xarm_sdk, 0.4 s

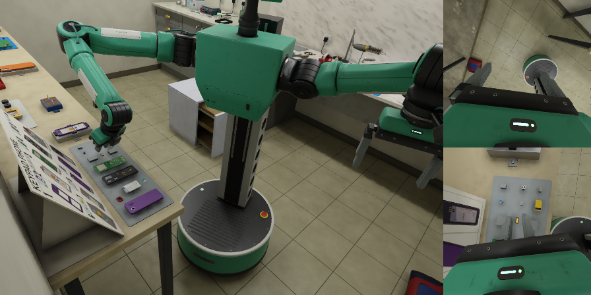R 479 -350 902, -5 -54 -84, -100 9 1, 22. L 512 498 1190, 0 0 -100, 0 -100 0, 110. Base. Camera 1050 346 1521, -75 -30 -58, -43 90 9
right.set_servo_cartesian([479.0, -349.8, 902.4, 179.6, -32.6, -95.0])
right.set_gripper_position(168)
left.set_servo_cartesian([512.3, 498.0, 1190.3, 179.9, 0.1, 0.0])
left.set_gripper_position(850)
base.move(0.0, 0.0, 0.0)

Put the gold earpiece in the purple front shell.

right.set_servo_cartesian([473.9, -352.0, 903.1, 179.8, -19.8, -66.4])
left.set_servo_cartesian([512.2, 497.2, 1190.7, 180.0, 0.0, 0.0])
base.move(0.0, -0.1, 0.0)
